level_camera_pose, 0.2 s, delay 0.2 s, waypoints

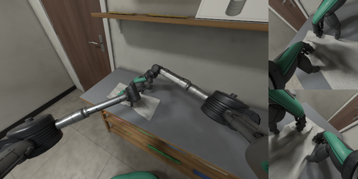R 30 458 485, -7 100 -5, -94 -4 35, 62, tips 15 8 124, 21 85 125, 4 86 125, -12 86 122, -27 88 109. L -26 461 384, 4 100 8, 47 5 -88, 62, tips 15 -8 124, 21 -85 126, 4 -85 125, -13 -86 121, -27 -88 110. Base. Head -9 34. Camera 1281, 1 68 74, 100 -2 0
R508615371493600495406496535062t500500500i500500500m500500500r500500500l500500500 L494615346504600508547505412062t500500500i500500500m500500500r500500500l500500500 B500500500 E500500

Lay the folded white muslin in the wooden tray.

R508615371493600495406496535063 L494616347504600508547505412061i500501500l500500499 E499500
